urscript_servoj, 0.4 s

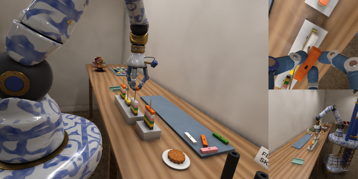R joints 1 27 46 106 -24 57 -123, 410 253 176, 0 -1 -100, -100 2 0, 19, tips 0 -19 146, 14 8 146, -15 8 147. Torso joints 527. Base. Camera 167 -382 383, 34 89 -31, 94 -33 7
servoj([0.0109, 0.4684, 0.8097, 1.8554, -0.4115, 0.9940, -2.1439])
rq_move(220)
set_thumb([0.000, -0.019, 0.146])
set_index([0.014, 0.008, 0.146])
set_middle([-0.015, 0.008, 0.147])
set_torso([0.527])
set_base([0.000, 0.000, 0.0000])

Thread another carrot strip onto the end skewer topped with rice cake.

servoj([-0.0286, 0.5313, 0.7623, 1.9044, -0.4773, 0.8959, -2.0894])
rq_move(247)
set_thumb([0.000, -0.016, 0.145])
set_index([0.013, 0.005, 0.145])
set_middle([-0.015, 0.006, 0.146])
set_base([0.000, 0.000, 0.0001])
